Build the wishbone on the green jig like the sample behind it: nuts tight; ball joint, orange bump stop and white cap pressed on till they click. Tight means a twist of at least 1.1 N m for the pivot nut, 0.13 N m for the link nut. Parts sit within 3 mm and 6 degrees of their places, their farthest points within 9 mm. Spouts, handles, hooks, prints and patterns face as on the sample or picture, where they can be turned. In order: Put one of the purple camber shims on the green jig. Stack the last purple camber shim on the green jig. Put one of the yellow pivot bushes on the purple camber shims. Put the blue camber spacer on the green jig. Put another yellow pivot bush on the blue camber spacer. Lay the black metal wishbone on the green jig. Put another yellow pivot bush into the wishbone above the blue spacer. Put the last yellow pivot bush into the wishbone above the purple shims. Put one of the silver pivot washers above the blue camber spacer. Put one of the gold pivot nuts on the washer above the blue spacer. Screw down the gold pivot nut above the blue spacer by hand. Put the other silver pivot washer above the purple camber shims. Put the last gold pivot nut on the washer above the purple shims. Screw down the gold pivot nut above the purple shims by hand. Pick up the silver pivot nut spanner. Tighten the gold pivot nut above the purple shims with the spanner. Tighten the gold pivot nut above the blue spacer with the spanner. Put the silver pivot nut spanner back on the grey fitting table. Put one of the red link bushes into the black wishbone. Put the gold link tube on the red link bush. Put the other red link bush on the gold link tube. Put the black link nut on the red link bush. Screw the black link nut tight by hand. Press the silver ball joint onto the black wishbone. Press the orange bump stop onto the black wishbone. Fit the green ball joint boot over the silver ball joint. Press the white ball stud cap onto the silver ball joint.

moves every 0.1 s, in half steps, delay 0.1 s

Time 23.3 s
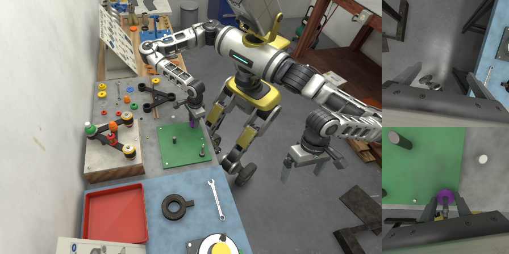C551 R509702420500600500454500589052e458639471 L593661330506597475403500478110e655631361

hold
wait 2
R500482500
R498460500500498500492
R486434500498490502500
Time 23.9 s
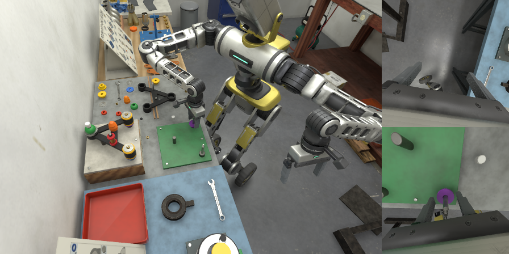C551 R509698420500600500453500588045e457637471 L592661330506597475403500478110e655631361

R468420501499480504500
R444434502499474504500
R422462505497472505500
R404488506497472505500e484480571
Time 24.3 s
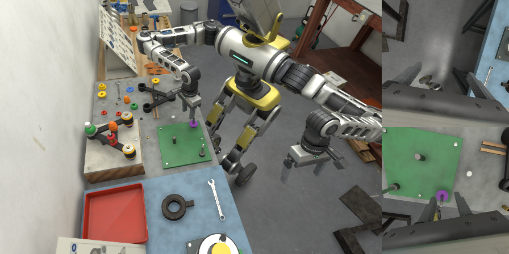C551 R497684421497600497438500579044e454629479 L593661330506597475403500478110e655631361

R396506505497472505500
R394516506495472505500
R396518507495472505500
R396516507495472505500
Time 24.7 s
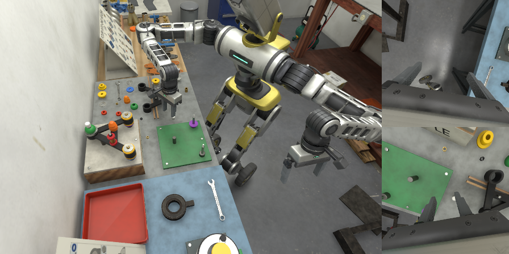C551 R474687423495600493423500564044e453628494 L592661330506597475403500478110e655631361

R396516505495472505500
R394516506495472505500
R396516505494472503500
R400520507494474503500
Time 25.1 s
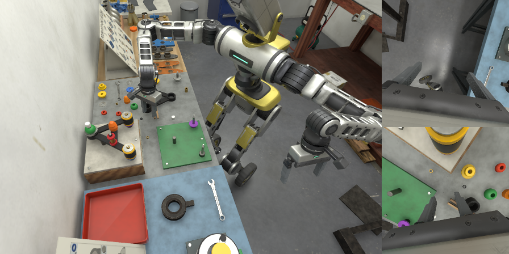C551 R451690424495599488412501547044e453630502 L593661330506597475403500478110e655631361

R406526506495474505500
R424532503496478503500
R448534502496482503500
R474522500
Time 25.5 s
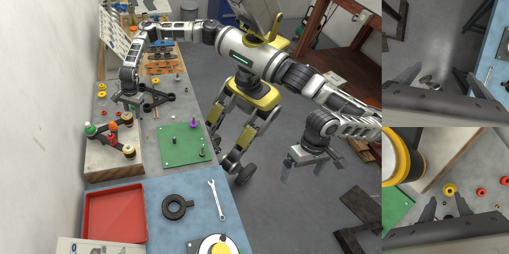C551 R434697425495599484405501531044e453632503 L592661330506597475403500478110e655631361

hold
hold
R502500500
hold
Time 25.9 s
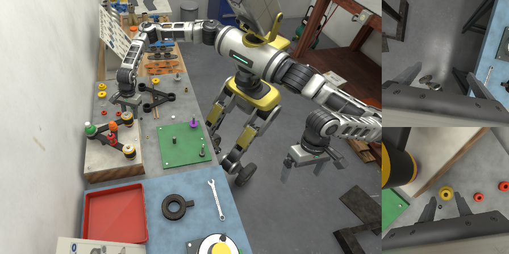C551 R433698425495598484405500530044e453633503 L592661330506597475403500478110e655631361

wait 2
R502500502
hold
R500500500500498500500
hold
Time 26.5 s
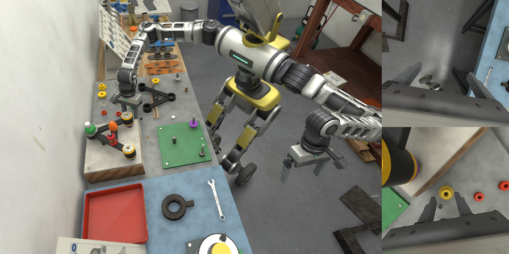C551 R434698425495598484405500530044e453633504 L593661330506597475403500478110e655631361

hold
R500522500
R498544500
R498546500e501512496
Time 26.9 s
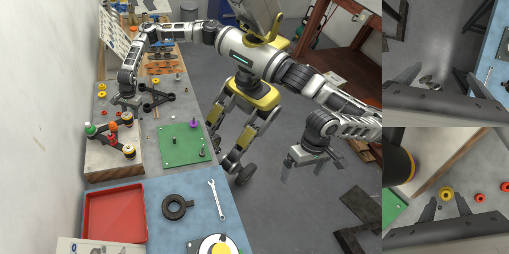C551 R433702425495599484404500530044e454635503 L593661330506597475403500478110e655631361

R500532500e499502492
R502516500e499500496
Re500502498
hold
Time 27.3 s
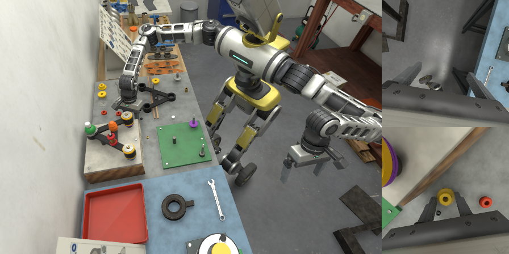C551 R433707425495598483404500530044e453635502 L592661330506597475403500478110e655631361

R500500500500500500460
R500498500500500500460
R500500500500500500471
R500500500
hold
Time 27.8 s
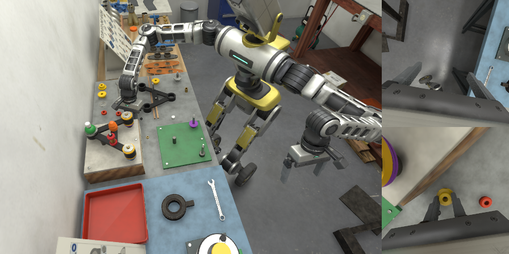C551 R433707425495598484405500530028e453635502 L592661330506597475403500478110e655632361

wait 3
R500478500
R504454499
R528440498
R554440498
